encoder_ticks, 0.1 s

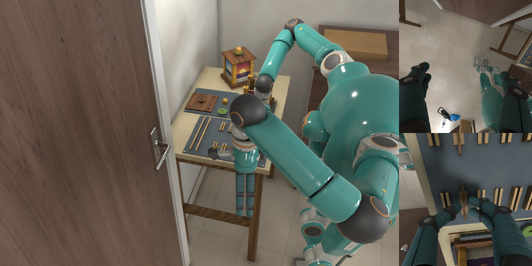R joints 60 89 -71 136 -112 68 -98, 315 -306 41, 7 -2 -100, 97 -24 7, 12, tips 0 -15 146, 12 14 147, -12 14 146. L joints 110 90 -61 98 -65 115 -49, 398 351 417, 0 -1 -100, 0 -100 1, 126, tips 0 75 145, 12 -74 147, -12 -74 147. Torso joints 465. Base. Camera 430 937 1111, 9 -74 -66, -100 -7 -5
2733,3057,1236,3597,775,2827,928,12,0,-15,146,12,14,147,-12,14,146,3304,3071,1353,3168,1307,3358,1492,126,0,75,145,12,-74,147,-12,-74,147,465,0,0,2048

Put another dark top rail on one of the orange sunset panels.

2730,3057,1235,3597,771,2825,928,12,0,-15,146,12,14,147,-12,14,146,3303,3071,1353,3168,1307,3358,1492,126,0,75,145,12,-74,147,-12,-74,147,465,0,0,2048
